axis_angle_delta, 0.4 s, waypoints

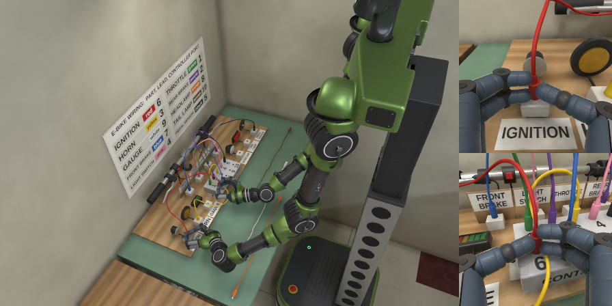R 559 81 55, 96 -24 -15, -23 -97 7, 2, tips 0 -9 127, 12 10 130, -12 11 132. L 567 354 41, 98 0 -22, -2 -99 -11, 3, tips 0 9 126, 12 -11 130, -12 -11 131. Base. Camera -56 1001 1390, 35 -60 -72, -90 -44 -7

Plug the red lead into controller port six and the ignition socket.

right position: -0.2 -0.2 -0.2; rotation: -0.36 0.93 0.03 0.9; gripper: 0.0; thumb: 0.0 0.8 -0.5; index: 0.0 -0.8 -0.5; middle: 0.0 -1.0 -0.7
left position: -0.2 -0.1 -0.3; rotation: -0.47 0.88 0.04 0.6; gripper: 0.0; thumb: 0.0 -0.8 -0.5; index: 0.0 0.9 -0.5; middle: 0.0 1.0 -0.6
base: 0.0 0.0 0.1
